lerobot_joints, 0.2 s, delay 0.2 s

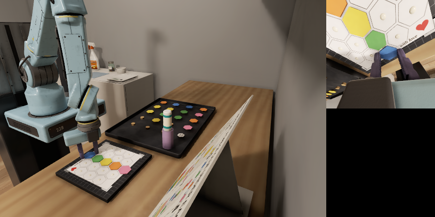R joints 8 40 -6 134 34 8 -21, 415 -82 807, 1 0 -100, -50 -87 0, 34. Torso joints 518. Base. Camera 883 -437 1184, -45 80 -39, 88 48 -2
{"j1.pos": 7.8, "j2.pos": 40.0, "j3.pos": -6.5, "j4.pos": 134.0, "j5.pos": 33.9, "j6.pos": 8.1, "j7.pos": -20.8, "grip.pos": 47, "t1.pos": 517.7, "forward.pos": 0.0, "left.pos": 0.0, "turn_left.pos": 0.0}

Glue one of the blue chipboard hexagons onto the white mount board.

{"j1.pos": 7.8, "j2.pos": 40.0, "j3.pos": -6.4, "j4.pos": 134.0, "j5.pos": 33.9, "j6.pos": 8.1, "j7.pos": -20.8, "grip.pos": 68, "t1.pos": 517.8, "forward.pos": 0.0, "left.pos": -0.1, "turn_left.pos": 0.0}
